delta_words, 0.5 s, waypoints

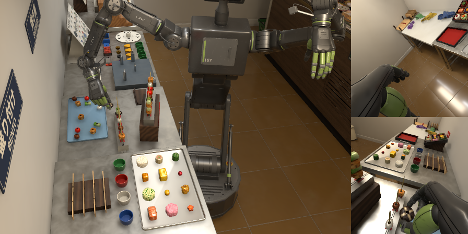R -285 989 1309, 41 91 6, 13 1 -99, 18, tips 15 23 124, 15 68 125, 6 44 68, -10 41 61, -21 40 55. L 503 608 1060, 0 100 0, 5 0 100, 96, tips 15 12 123, 21 -106 124, 4 -106 125, -13 -107 122, -28 -104 102. Base. Camera 1161, 2 63 78, 100 -3 0

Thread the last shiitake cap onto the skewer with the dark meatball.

R right 26 up 24 near 50 ccw 5 close 15t499505499i500496499m500500500r500500500l500500500 L right 1 B500500500
